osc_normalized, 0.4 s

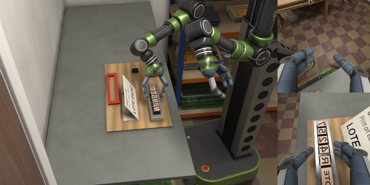R 485 85 71, 18 58 -79, 97 -23 5, 51, tips 0 -35 146, 12 33 147, -12 33 147. L 320 390 321, -49 39 -78, 67 74 -5, 50, tips 0 34 145, 12 -33 147, -12 -32 147. Base. Camera 864 1147 1116, -20 -71 -68, -96 29 -2

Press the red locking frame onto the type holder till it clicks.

[0.042, -0.011, 0.555, 0.015, -0.118, 0.053, -0.33, 0.000, -0.042, 0.000, 0.000, 0.046, 0.000, 0.000, 0.046, 0.000, 0.000, 0.000, 0.000, 0.000, 0.000, 0.000, 0.21, 0.000, 0.000, 0.000, 0.000, 0.000, 0.000, 0.000, 0.000, 0.000, 0.000, 0.000, 0.000]
